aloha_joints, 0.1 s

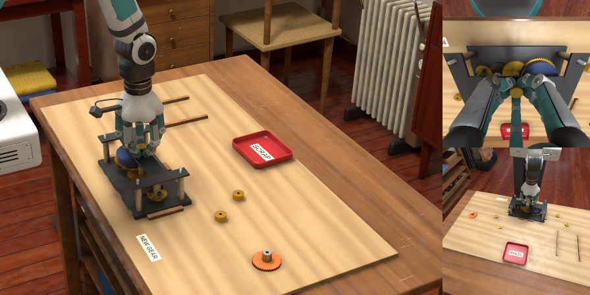R joints -13 28 132 -1 20 -22, 426 82 866, 0 0 -100, 81 58 0, 17, tips 0 -16 147, 15 -5 146, 10 14 146, -10 14 146, -16 -5 146. Torso joints 724. Base. Camera -70 -1248 1748, 39 75 -53, 89 -46 1
[-0.222, 0.486, 2.308, -0.011, 0.348, -0.390, 0.11, 0.000, -0.016, 0.147, 0.015, -0.005, 0.146, 0.010, 0.014, 0.146, -0.010, 0.014, 0.146, -0.016, -0.005, 0.146, 0.724, 0.000, 0.000, 0.000]

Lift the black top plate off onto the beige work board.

[-0.222, 0.478, 2.310, -0.010, 0.354, -0.390, 0.02, 0.000, 0.007, 0.131, -0.012, 0.004, 0.125, -0.009, -0.013, 0.123, 0.008, -0.012, 0.124, 0.014, 0.005, 0.124, 0.724, 0.000, 0.000, 0.000]
